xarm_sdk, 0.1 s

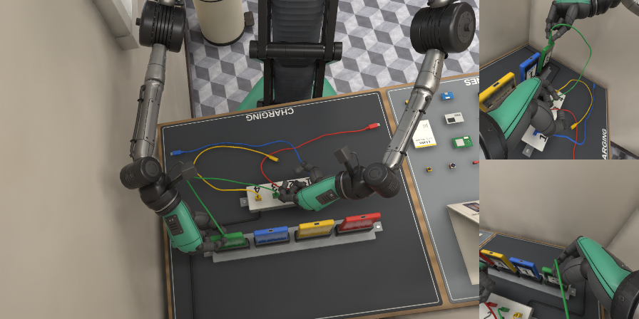R 641 -131 192, -10 56 -82, 98 19 0, 0, tips 17 37 124, 16 55 125, 6 45 63, -10 43 56, -22 42 51. L 482 3 138, -59 -55 -59, -77 62 19, 12, tips 17 -28 106, 17 -66 108, 6 -43 74, -10 -40 66, -22 -39 60. Base. Camera 771 2 1021, -34 -13 -93, -10 99 -10
right.set_servo_cartesian([641.5, -131.0, 191.9, -180.0, -34.5, 100.7])
right.set_gripper_position(0)
right.move_thumb(16.9, 37.4, 123.5)
right.move_index(16.2, 54.9, 125.0)
right.move_middle(6.5, 45.3, 62.6)
right.move_ring(-10.4, 43.4, 55.7)
right.move_little(-21.8, 41.7, 51.0)
left.set_servo_cartesian([482.1, 3.4, 138.2, 162.6, -51.4, -115.1])
left.set_gripper_position(107)
left.move_thumb(17.1, -27.7, 106.1)
left.move_index(17.3, -66.3, 108.1)
left.move_middle(6.3, -43.2, 74.1)
left.move_ring(-9.7, -40.2, 66.0)
left.move_little(-21.7, -39.0, 59.6)
base.move(0.0, 0.0, 0.0)

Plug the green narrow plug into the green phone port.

right.set_servo_cartesian([638.0, -131.9, 184.6, -182.5, -34.5, 102.6])
right.move_thumb(17.9, 60.4, 114.5)
right.move_index(20.2, 31.9, 114.0)
right.move_middle(6.5, 44.4, 63.5)
right.move_ring(-10.4, 42.4, 56.7)
right.move_little(-21.8, 41.7, 52.0)
left.set_servo_cartesian([482.7, 3.3, 137.9, 162.6, -51.4, -115.0])
left.set_gripper_position(109)
left.move_thumb(17.1, -27.5, 106.1)
left.move_index(17.2, -66.2, 108.1)
left.move_middle(6.3, -43.3, 74.3)
left.move_ring(-9.8, -39.7, 65.5)
left.move_little(-21.6, -38.9, 59.6)
